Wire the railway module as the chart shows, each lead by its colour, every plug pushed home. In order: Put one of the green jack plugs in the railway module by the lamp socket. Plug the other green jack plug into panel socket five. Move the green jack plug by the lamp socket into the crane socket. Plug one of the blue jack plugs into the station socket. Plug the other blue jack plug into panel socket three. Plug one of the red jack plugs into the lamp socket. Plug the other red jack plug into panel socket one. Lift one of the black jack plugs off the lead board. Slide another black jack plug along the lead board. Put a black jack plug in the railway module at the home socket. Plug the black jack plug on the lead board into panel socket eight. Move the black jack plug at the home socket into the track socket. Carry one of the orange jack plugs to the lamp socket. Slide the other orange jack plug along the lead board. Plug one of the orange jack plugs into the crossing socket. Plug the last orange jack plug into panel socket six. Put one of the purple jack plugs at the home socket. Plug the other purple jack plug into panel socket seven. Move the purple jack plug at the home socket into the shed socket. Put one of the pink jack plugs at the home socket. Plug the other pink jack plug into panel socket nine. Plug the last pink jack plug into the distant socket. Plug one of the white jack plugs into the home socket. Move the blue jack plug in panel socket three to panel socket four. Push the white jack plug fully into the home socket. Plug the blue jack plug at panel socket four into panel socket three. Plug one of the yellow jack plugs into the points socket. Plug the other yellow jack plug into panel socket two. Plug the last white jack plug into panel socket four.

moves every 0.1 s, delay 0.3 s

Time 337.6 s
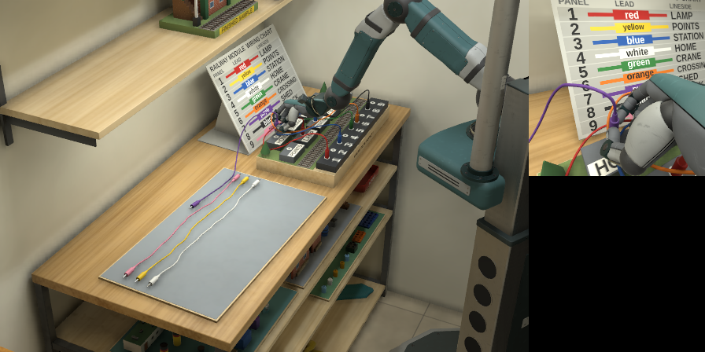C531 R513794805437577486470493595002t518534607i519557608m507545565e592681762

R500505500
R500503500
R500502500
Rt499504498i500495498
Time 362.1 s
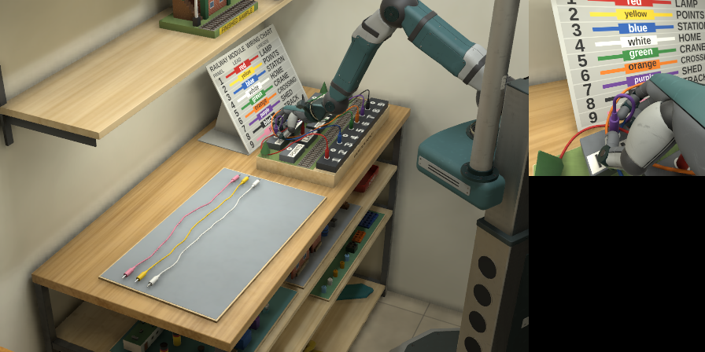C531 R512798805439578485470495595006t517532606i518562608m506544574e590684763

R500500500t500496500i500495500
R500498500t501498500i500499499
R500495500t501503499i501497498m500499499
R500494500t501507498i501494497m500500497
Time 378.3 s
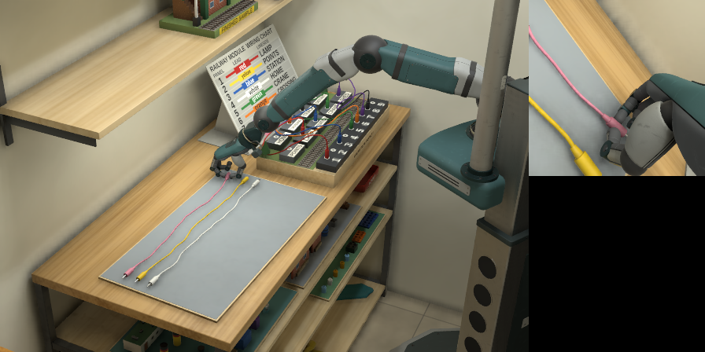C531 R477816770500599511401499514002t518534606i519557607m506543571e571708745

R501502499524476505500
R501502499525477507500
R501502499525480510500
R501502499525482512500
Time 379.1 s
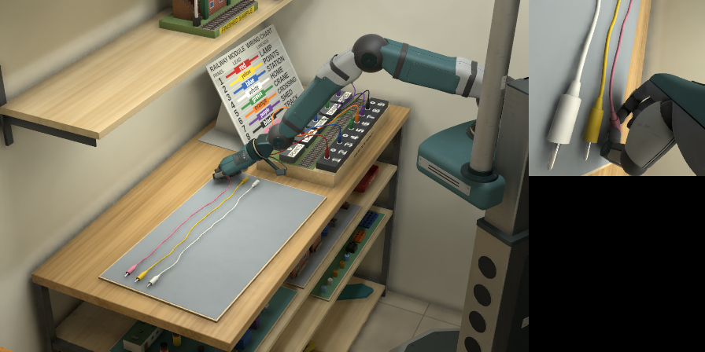C531 R475814771463568563414499450002t518534606i518558608m506543570e571707742

hold
hold
R500501501500500500500
R500500501t500501500i500497499
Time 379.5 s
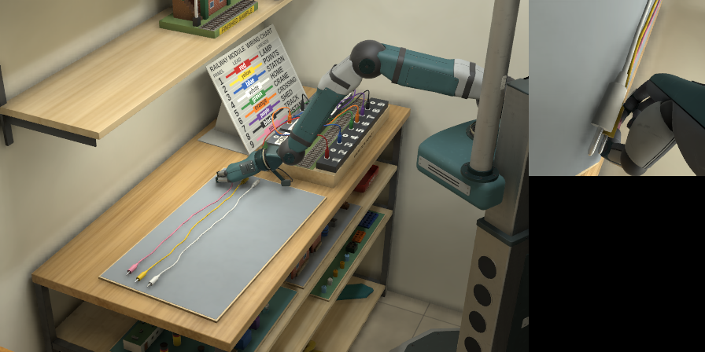C531 R475814771450551570418500442002t517534606i518558608m506543570e570709741

R500496501t501503499i501495498m500500499
R500490501t501505498i501494497m500500497
R501486500t501503498i501497498
R501486500t500503499m500500497
R500485500
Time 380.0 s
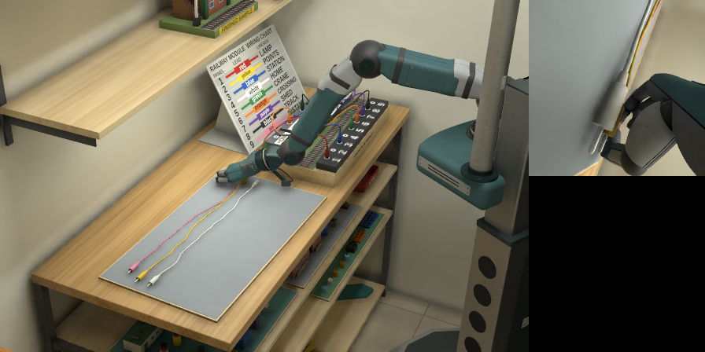C531 R475813771450551570418500442001t518534606i519557607m506543570e570708741

R500487501i500497499m500501498
R500491501
hold
hold
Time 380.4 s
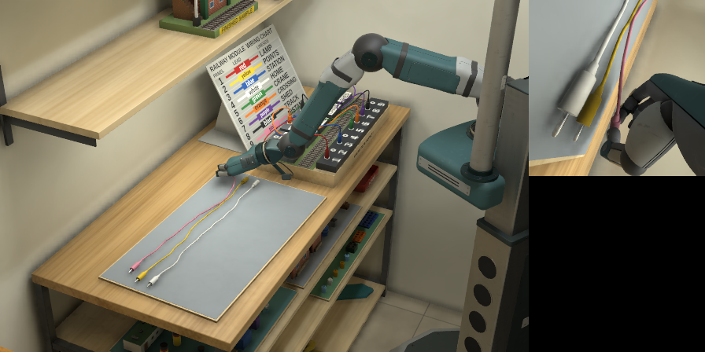C531 R475807771450551570418500442001t518534606i519557607m506543566e572703741

R500489502497502500500
R501478505493504501500
R502468512486509502500t500504498
R503464518479513502500t500503499
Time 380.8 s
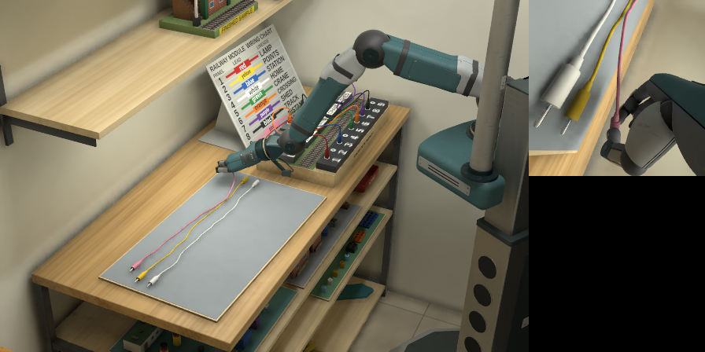C531 R475805771451552570418500442002t518534606i519557608m506544565e572701741

R503462521475516503500
R504462521475517504500
R506466523476517504500
R509470525476518504500
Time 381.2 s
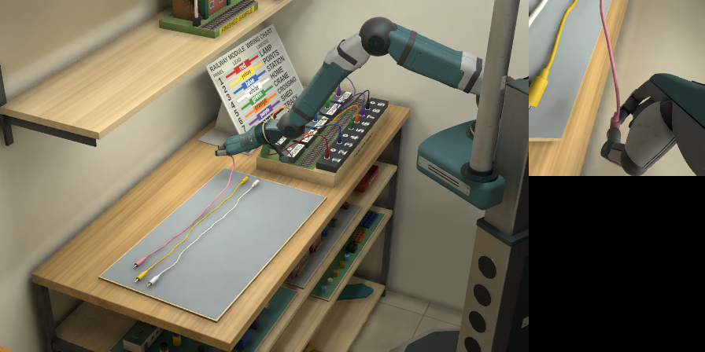C531 R476793776459566563411486457002t517534606i519557608m506544565e578690743

R511474527477518504500
R513477529478519505500
R515481530478519505500
R517484532478520506500
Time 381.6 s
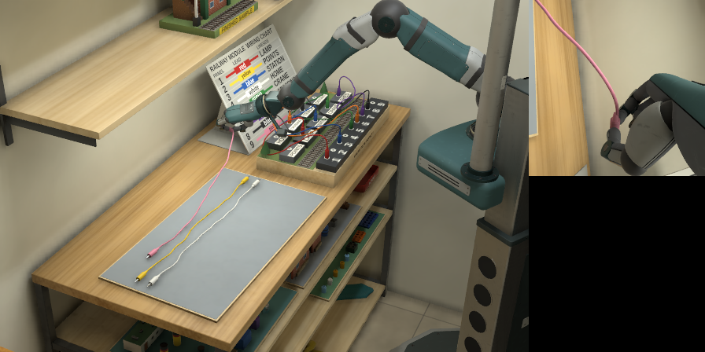C531 R480780785468583546405470488002t517534606i519557608m506544565e584681747

R519487533479520506500
R520490533480520506500
R522492531480520507500
R524494529480521507500
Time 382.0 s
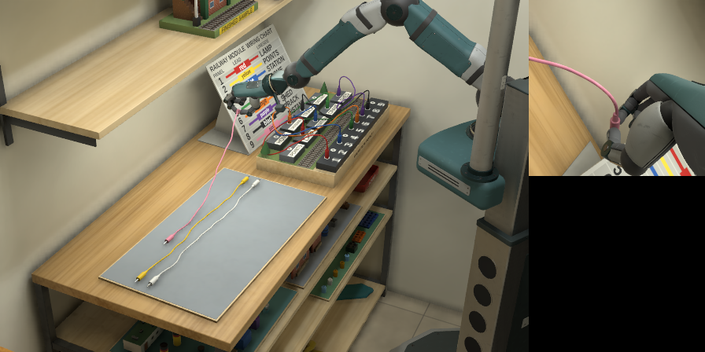C531 R486772796471592526410464525002t517534606i519557608m506544565e590676752

R526496525480521508500
R527498520480520508500
R530502513480520508500
R534504507480520509500
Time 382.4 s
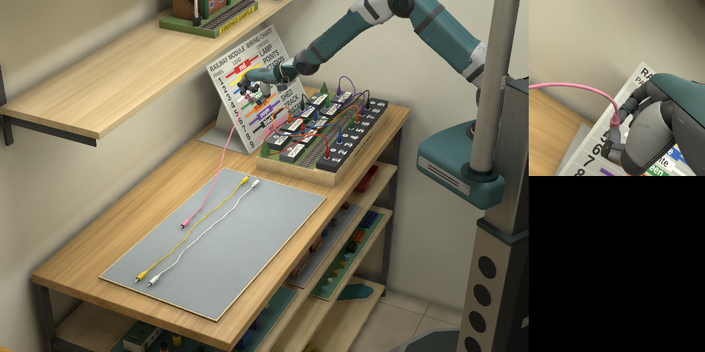C531 R495769808466594508426468560002t517534606i519557608m506544565e595672756

R538509499480520509500
R538513493481519509500
R535520491483517508500t501504498i501496498
R529525492486514507500t501505498m500500499
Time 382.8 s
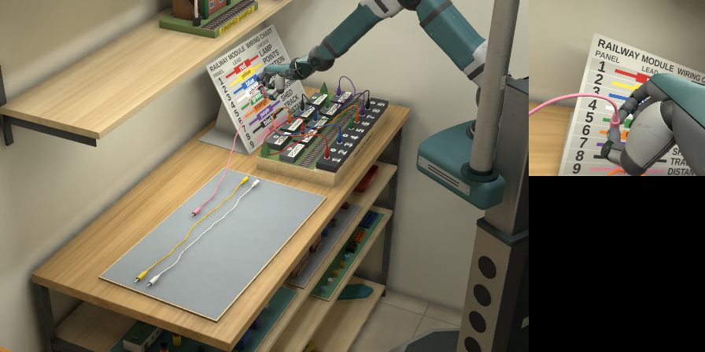C531 R508770811454588493451482585002t517534606i519557608m506544565e601668757

R518528495491509504500t501504498m500501498
R508528498496504501500i500497499m500500499
R502528500
R501527500m500500501
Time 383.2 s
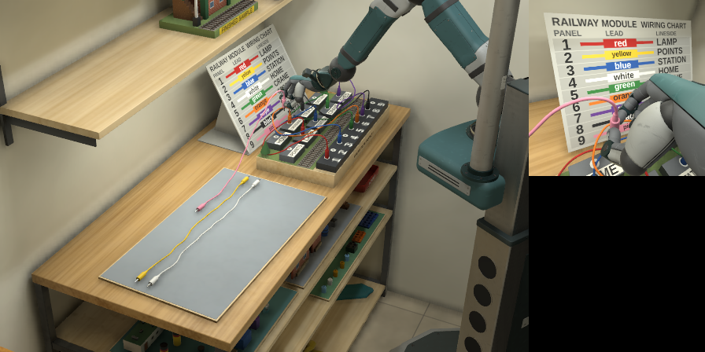C531 R520778807441580485473498596002t517534606i519557608m506544565e602668759

R501517500500500500500t500503498
R500506500
hold
hold
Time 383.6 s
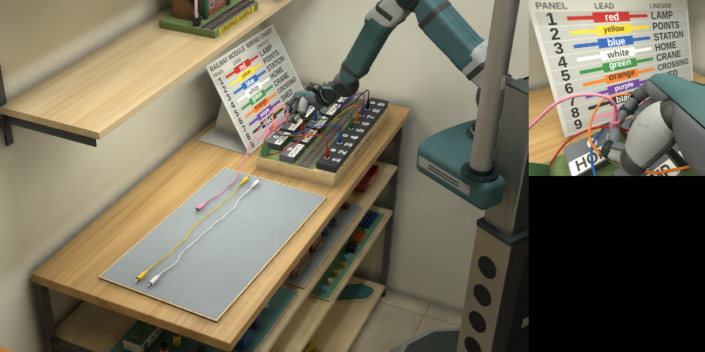C531 R521790807441579485475500597002t518534606i518557608m506545564e598674762

hold
R492501498502498501500
R484502496504497503500
R480503495504496503500
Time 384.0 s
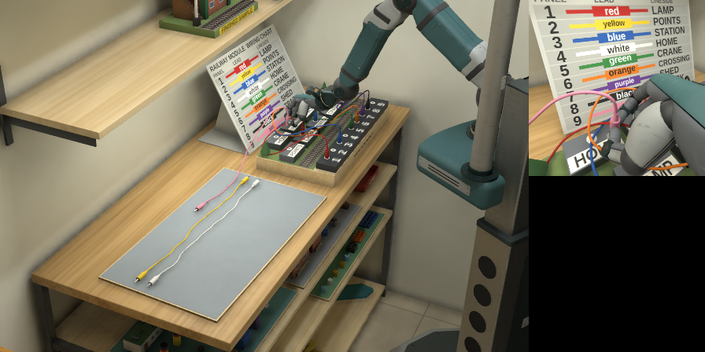C531 R521790807441579485475500597002t517534606i518557608m506545565e597674762

R481503495504496503500
R488505496
R495506498501499501500
R499508499
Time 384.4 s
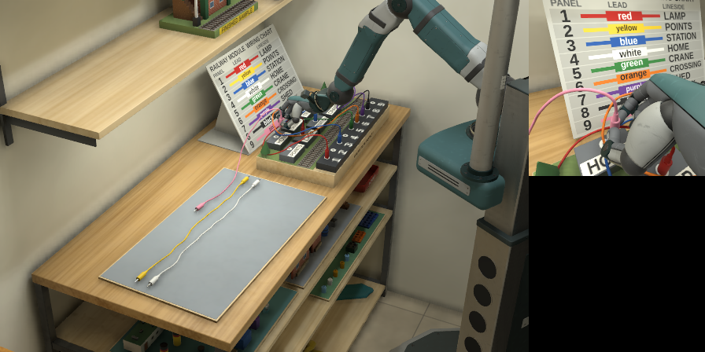C531 R514791805439578486470494595002t517534606i518557608m506545565e594678762

R500508500
R500507500
R500505500
R500505500
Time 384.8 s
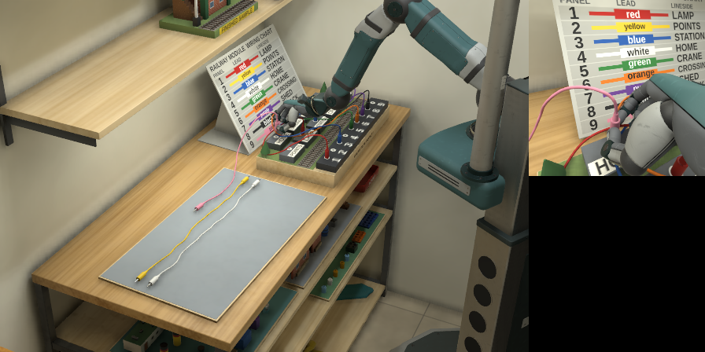C531 R513795805438577486469493595002t517534606i518557608m506545565e592681762

R500504500
R500503500
hold
hold
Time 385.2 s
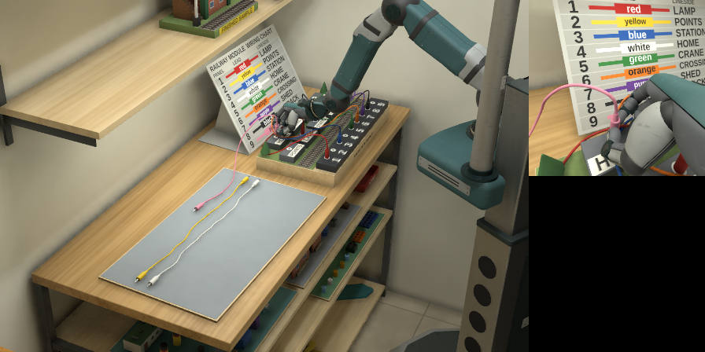C531 R513796805438577486469493595002t517534606i518557608m506545565e591682763

hold
Rt501506498i501494497m500499501
Rt501510496i502491495
Rm500500499
R500501500t501510495i502490495
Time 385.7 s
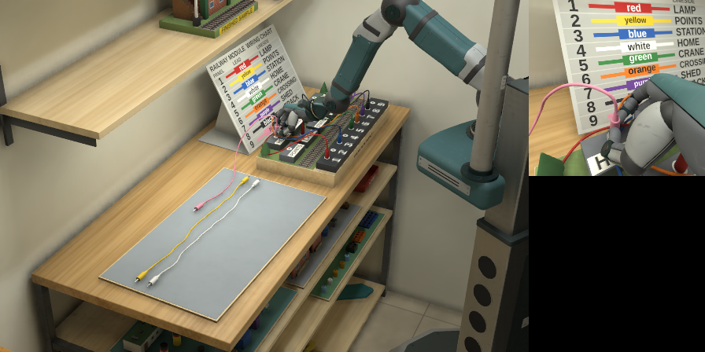C531 R513797805438577486469493595002t517534606i518557608m506545565e591683763

R500503500t501512493i502488493m500501498
R500506500t501510495i501490494
R500508500t501513494i502488493
R500510499t501515492i503486492
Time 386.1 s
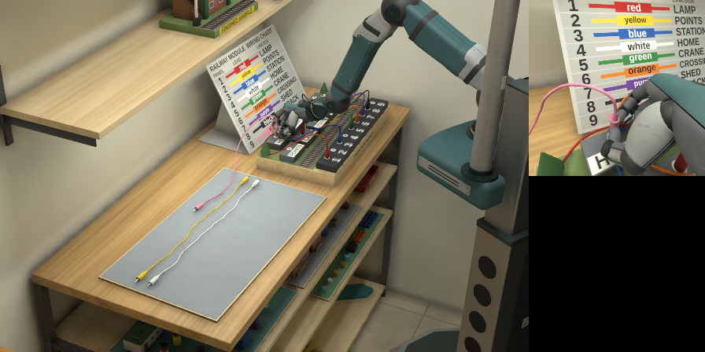C531 R513797805438577486469493595001t518535606i519557608m506545564e591683763

R500508499t501516491i503485491
R500507499t502518489i504483489
R500505499t502520488i504482488
R500503500
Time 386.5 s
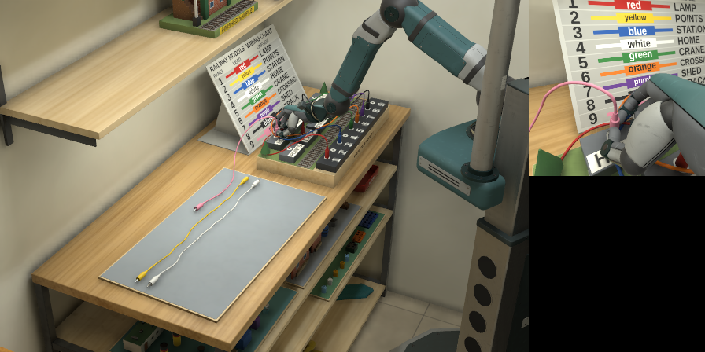C531 R513798805438577486469492595001t518535606i519557608m506545563e590684763

hold
hold
Rt502518489i504484489
R500502499t501509496i502493495m500499504
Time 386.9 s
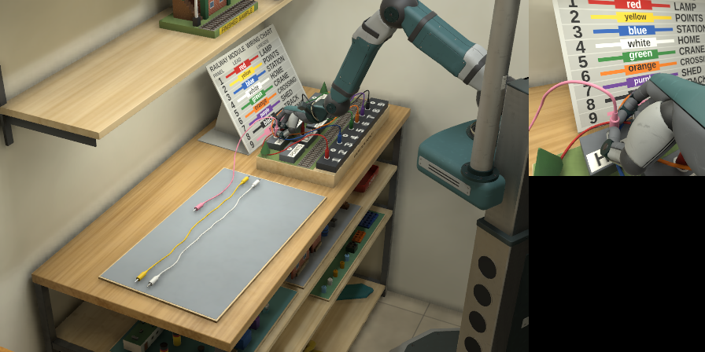C531 R513798805438577486469493595001t518535606i518557608m506545563e590684763

R500501499t500498500i500504499m500499509
R500499500t499494500i499508500m500499507
R504494501t499493501i498509501m500500507
R508488503500501500500m500500505
R512483504500502500500t500498500i500501500m500500503
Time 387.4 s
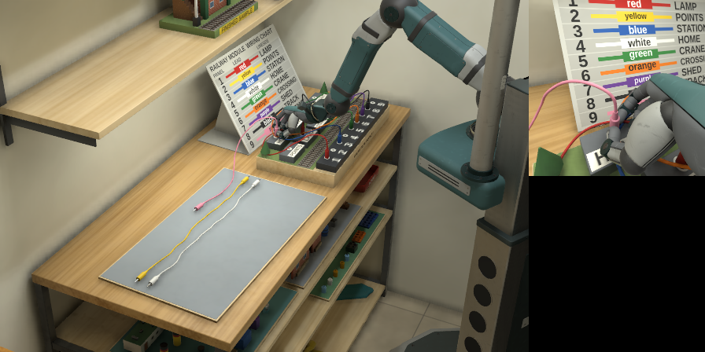C531 R513798805438577486469493595007t518532606i518562607m506544571e590684763

R514478505500502500500
R519470506500503500500
R522462506500503500500
R519455502
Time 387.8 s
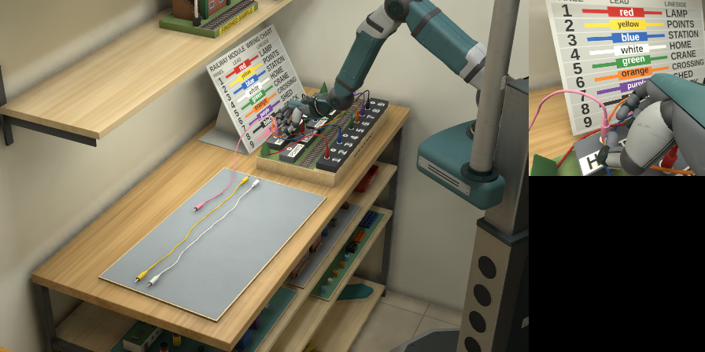C531 R517792806438577487471493596011t518528606i518566608m506543575e595678762

R511452495500500499500
R491458480500495497500
R472467466501490495500
R460481457501486495500
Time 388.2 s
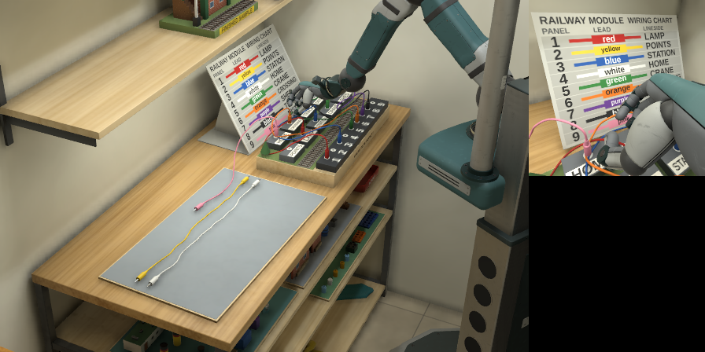C531 R525774807438577489474493596011t518528606i518565608m506543575e606664757

R456491453501486495500
R455502451501486495500
R455508451501486495500
R455513451501486495500
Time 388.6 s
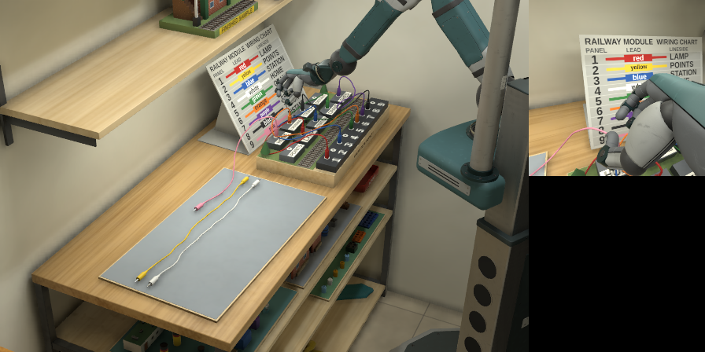C531 R511765791446582480458494590011t518528606i518565608m506543575e605660748

R456515451501486495500
R457518451502487496500
R457520452502487496500
R457521452502488496500
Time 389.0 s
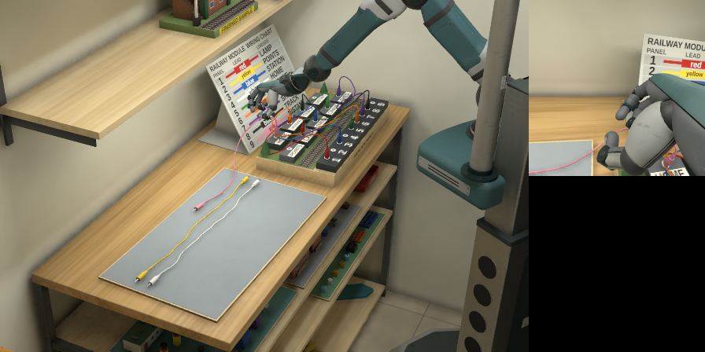C531 R493770771457586472440496580011t518528606i518565608m506543575e595666743

R458521453502488496500
R462525456502490497500
R466531461501491497500
R475537470501494498500
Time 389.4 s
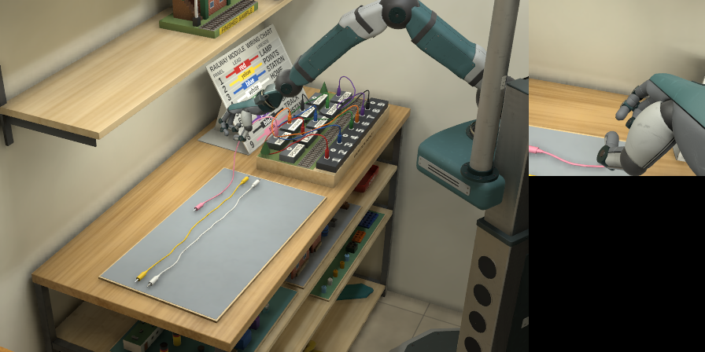C531 R476778752469589468427499568011t518528606i518565608m506543575e583678737

R484540480501496500500
R490542487500498501500
R493540491500499501500
R497527494
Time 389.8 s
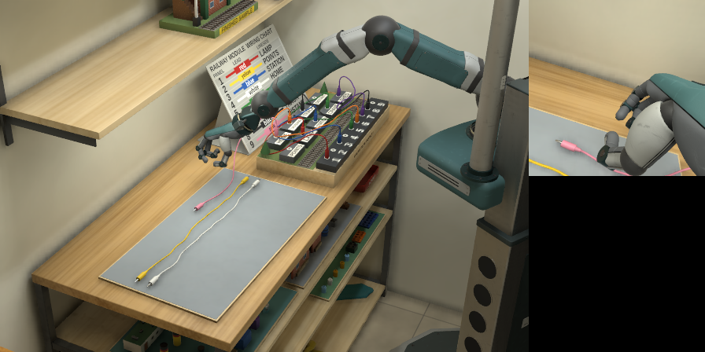C531 R465792739475591466420500560011t518528606i518565608m506543575e574693733

hold
hold
R500500501500500500500
hold
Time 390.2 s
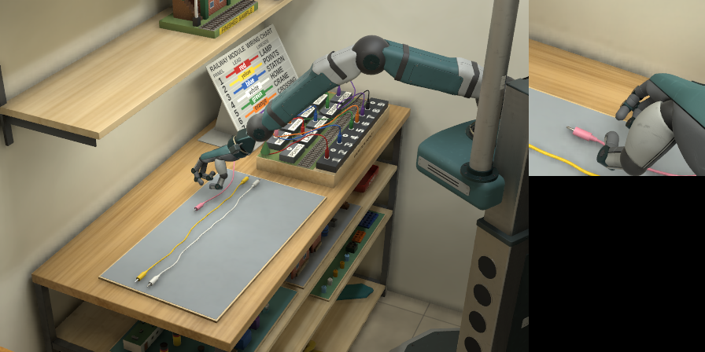C531 R463803736475591466419500559011t518528606i518565608m506543575e570702732

R500500500
hold
hold
R496507493498501501500
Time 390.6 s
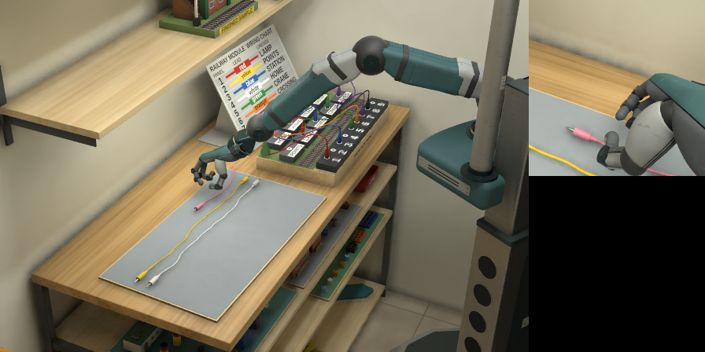C531 R463804737475591466419500559011t518528606i518565608m506543575e570703732

R493514486497502503500
R491518483496502503500
R491516484496502503500
R494516488497501503500
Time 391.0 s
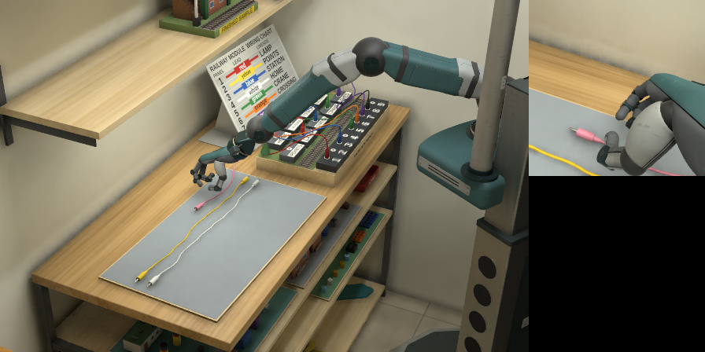C531 R461807733473589464420500560011t518528606i518565608m506543575e569706731

R496516493
R498513497499500501500
R500511499
hold
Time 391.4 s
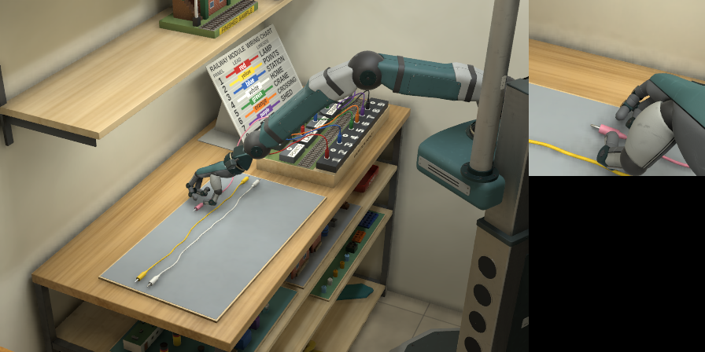C531 R458814728470587461421500561011t518528606i518565608m506543575e567713729

hold
Rt500501500
hold
hold
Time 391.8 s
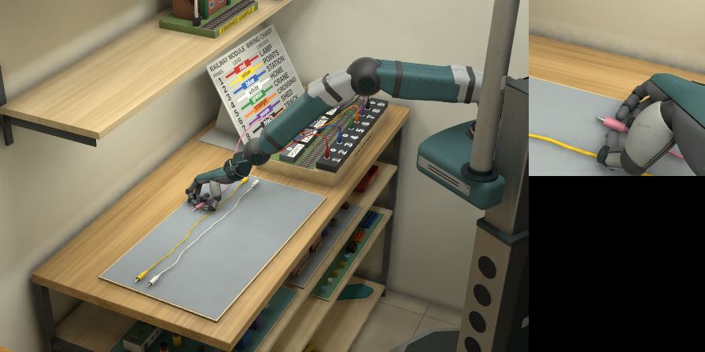C531 R459816728469587461421500561011t518528606i518565608m506543575e567716729

Rt499500500
hold
Rt499501500i500499500
Rt500505500i500495500
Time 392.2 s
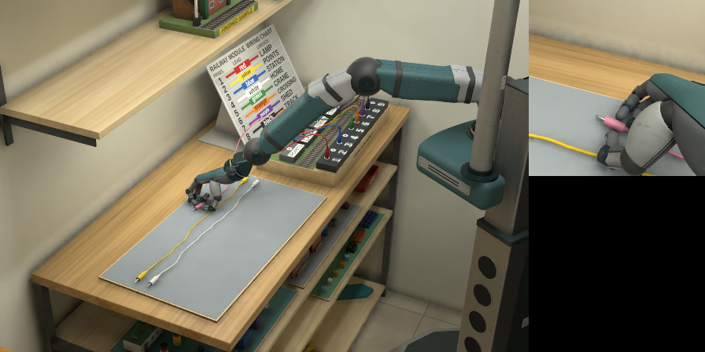C531 R459816728469587461421500561011t518529606i518565608m506543575e567716729

hold
Ri500495500
Ri501495500
Rt500502500i501495500
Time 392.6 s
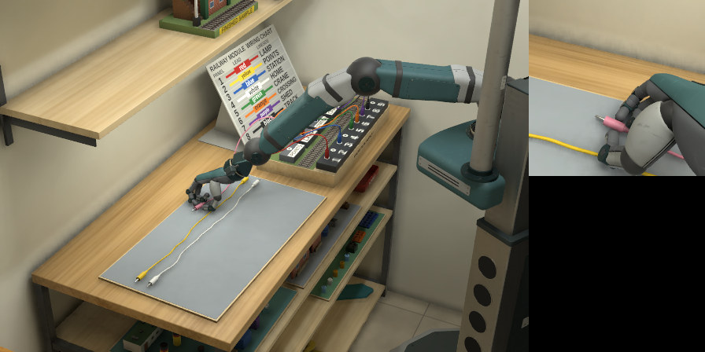C531 R459816728469587461421500561006t518532606i518562608m506543575e567716729

Rt500497500i501495500
Rt500500499i500498499m500500499
R500501500t500501499m500500498
R500501500495505504500i500499499m500500497
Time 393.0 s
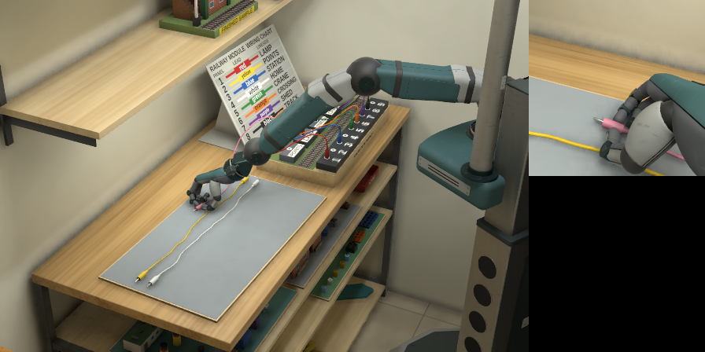C531 R459816728469587461421500561002t518533607i519557608m506543575e567716729

R500502500488511510500m500500497
R501502500484514515500
R501503500483513517500t500501500
R501502500487509513500
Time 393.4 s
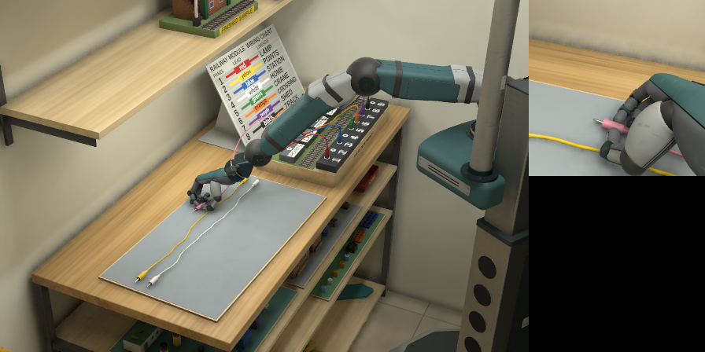C531 R458816728461581457426500567002t518533606i519556608m506544572e567716729

R501502499493504507500
hold
hold
R500501500500500500500
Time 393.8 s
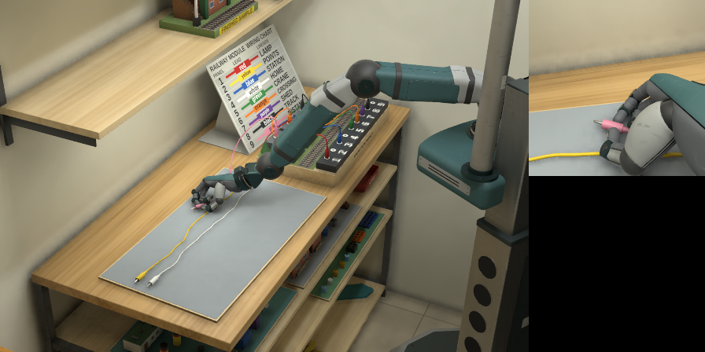C531 R458815728442565451435500576002t518534606i519557608m506544570e567718729

R500494500t500503498i501496498
R500485500t500506497i501494497m500500498
R500477502501500500500t500507496i501492496m500500497
R502474505504498500500m500500497
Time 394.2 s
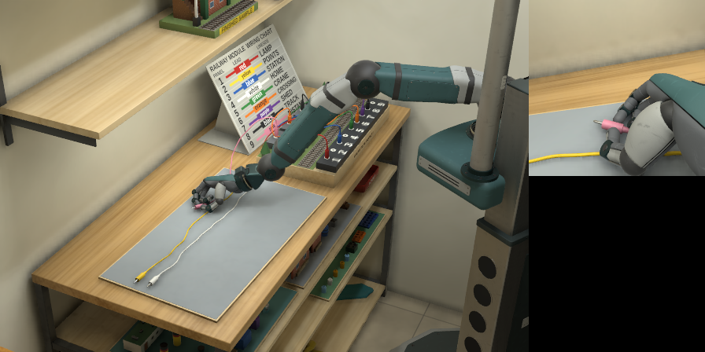C531 R458814728442564451435500576001t518534606i519556608m506544570e567717729

R508464516513495499500m500500497
R514454527522491498500t501507497m500500497
R517447534527489497500m500500497
R518448535529488497500
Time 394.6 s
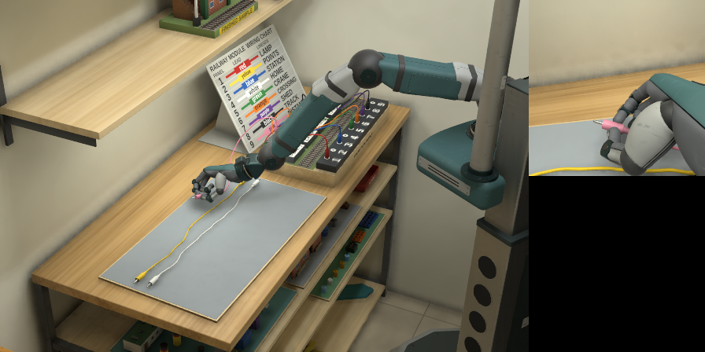C531 R459804731443569454433494574000t518534606i519556608m506544567e569706730

R519450535529488496500m500501498
R522453536529488495500
R527457537529489495500
R532462538529489494500
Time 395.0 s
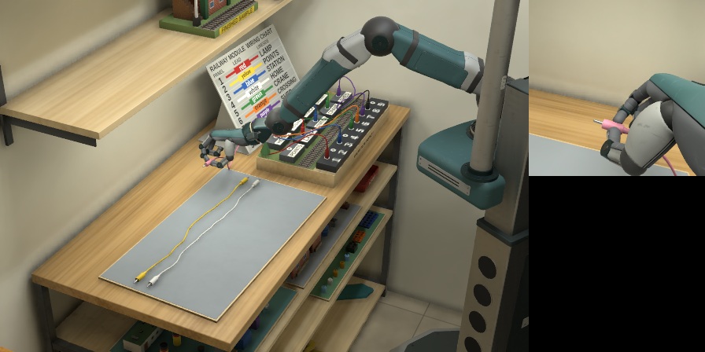C531 R467783746452585477422471555000t518534606i519556608m506544564e578686735

R537469539529490493500
R541474539528490492500
R544478539528490492500
R546481539528491491500
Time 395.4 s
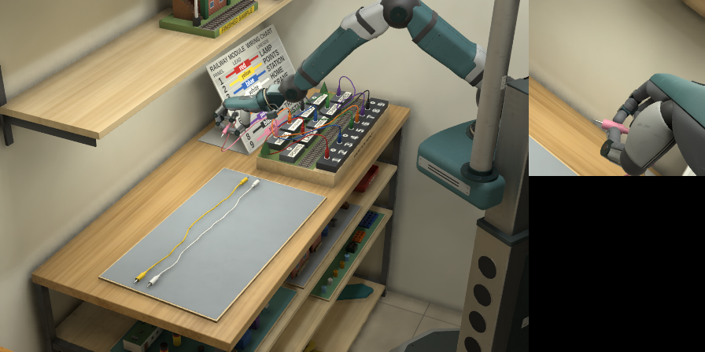C531 R480768763461592507412460528001t518534606i519556608m506545563e589671738

R547483540527492491500
R547484540526493490500
R548487542524495490500
R548490543521497490500
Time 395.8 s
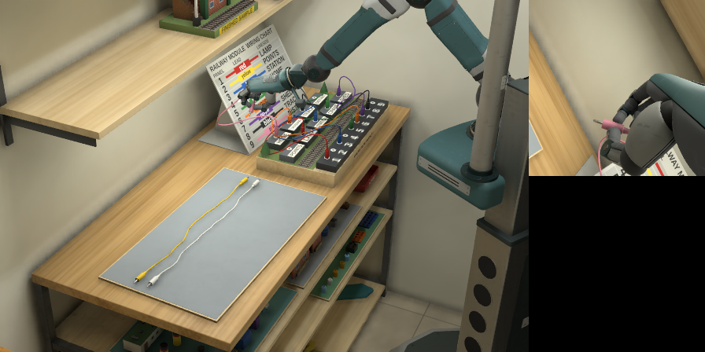C531 R499759779468587538406465501001t518534606i519556608m506545563e602660741

R549495545517500491500
R548500545513503493500
R548505546510506494500
R548508547507508495500
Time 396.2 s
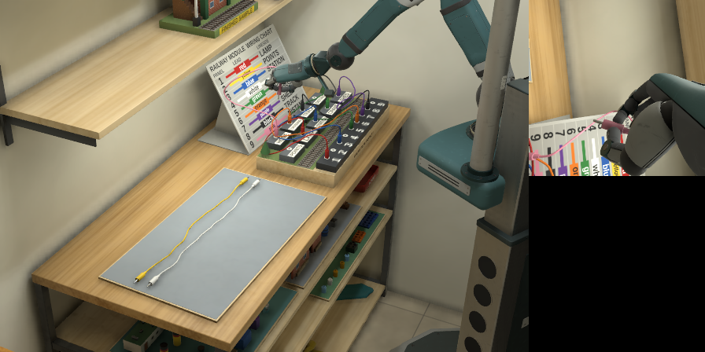C531 R519754796476576561403480487001t518534606i519556608m506545563e613654743

R549509547506509496500
R549510547505509496500
R548510547505509496500
R548511547505510496500
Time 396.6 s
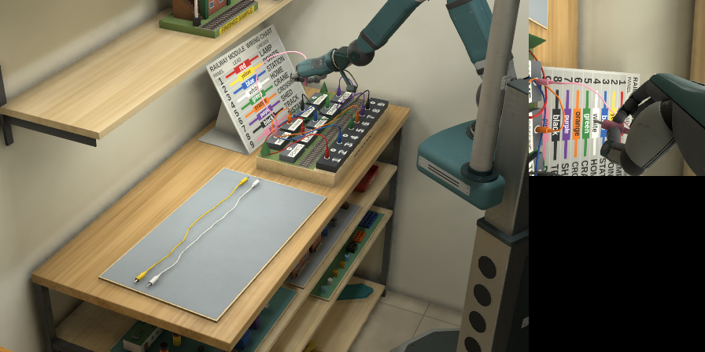C531 R539757814488570571401488495001t518534606i519556608m506545563e618653748

R549511547504510496500
R549511547504510495500
R549511547504510495500
R549513546504510496500
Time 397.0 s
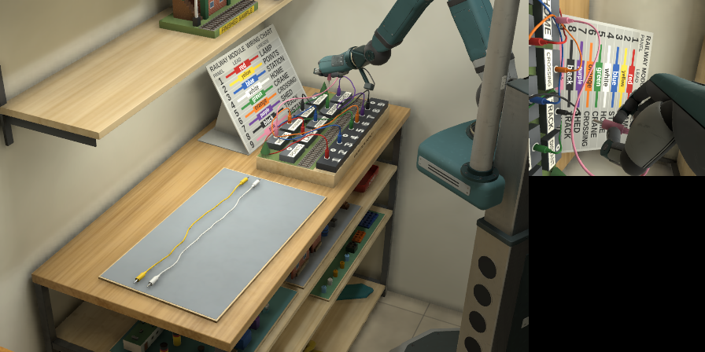C531 R558761833501565576400493507001t518534606i519556608m506545563e621654755

R548516545503510497500
R548520544502510497500
R545526540501510498500
R539531534500509499500
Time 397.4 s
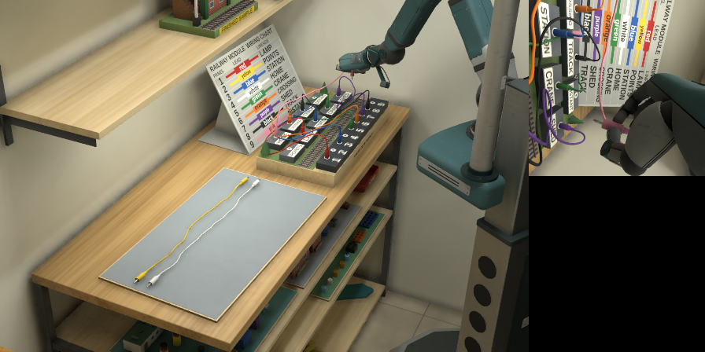C531 R578766851515561578402498521001t518534606i519556608m506545563e625658765

R527532523500506500500
R515530512501504500500
R506529504
R503527502
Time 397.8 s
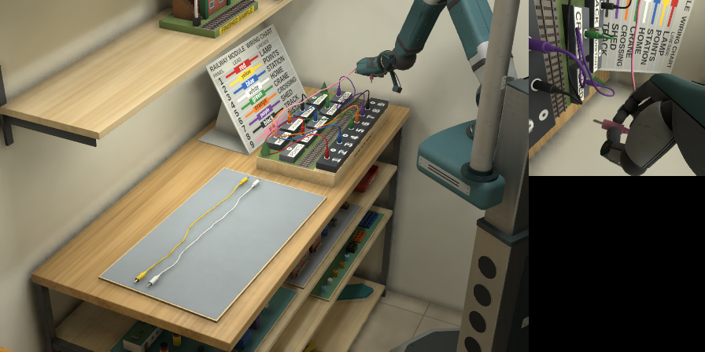C531 R593778864526560575405500532001t518534606i519556608m506545563e626667777

R501518501
R500507500500500500500
hold
hold
